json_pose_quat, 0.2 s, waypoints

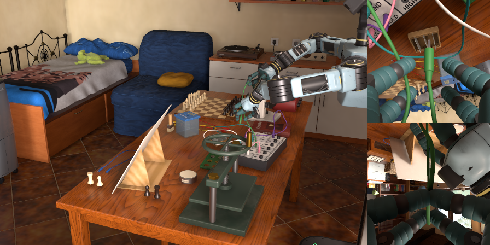R 513 -33 1109, 61 61 -50, -71 71 0, 0, tips 19 -5 109, 19 7 109, -19 7 129, -19 -7 129. L 549 -7 968, 53 -36 -77, 70 70 15, 27, tips 18 22 131, 19 -22 131, -19 -22 131, -19 22 131. Base. Camera 124 1833 1650, 34 -87 -36, -93 -36 0
{"right": {"position": [0.513, -0.033, 1.109], "rotation": [0.462, -0.331, 0.800, 0.192], "gripper": 0.000, "thumb": [0.019, -0.005, 0.109], "index": [0.019, 0.007, 0.109], "middle": [-0.019, 0.007, 0.129], "ring": [-0.019, -0.007, 0.129]}, "left": {"position": [0.549, -0.007, 0.968], "rotation": [0.332, 0.385, 0.859, -0.059], "gripper": 0.027, "thumb": [0.018, 0.022, 0.131], "index": [0.019, -0.022, 0.131], "middle": [-0.019, -0.022, 0.131], "ring": [-0.019, 0.022, 0.131]}, "base": [0.000, 0.000, 0.000]}

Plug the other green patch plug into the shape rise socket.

{"right": {"thumb": [0.019, 0.008, 0.098], "index": [0.019, -0.013, 0.088], "middle": [-0.019, 0.003, 0.128], "ring": [-0.019, -0.003, 0.128]}, "left": {"position": [0.554, -0.010, 0.967], "gripper": 0.028}}
